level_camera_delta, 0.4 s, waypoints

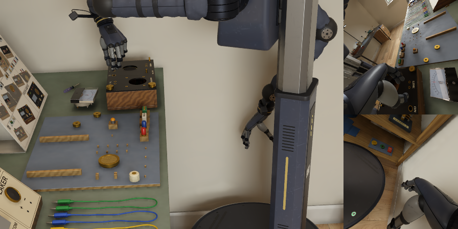R 316 1125 2022, 32 94 -11, -89 33 31, 96, tips 15 -12 123, 21 106 124, 4 106 125, -13 107 122, -28 104 102. L -233 702 1855, 0 100 0, -54 0 84, 32, tips 15 -23 124, 24 -70 125, 7 -70 125, -10 -40 66, -21 -39 60. Base. Camera 1658, -2 44 90, 100 4 0

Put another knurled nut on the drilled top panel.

R500500500t500500500i500500500r500500500 L482508462500447500499t500500499i500500500m500500500r500500499l500500500 B500500500
